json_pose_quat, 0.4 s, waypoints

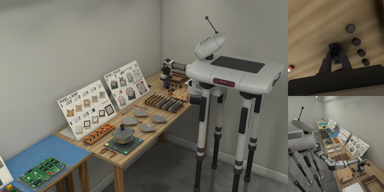R 724 -394 875, 0 0 -100, -31 -95 0, 24. Base. Camera -585 1829 2063, 51 -73 -45, -82 -57 -2
{"arm": {"position": [0.724, -0.394, 0.875], "rotation": [0.001, -0.988, 0.155, 0.002], "gripper": 0.024}, "base": [0.000, 0.000, 0.000]}

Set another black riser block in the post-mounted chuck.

{"arm": {"position": [0.719, -0.375, 1.009], "rotation": [0.001, -0.987, 0.158, 0.001], "gripper": 0.001}}
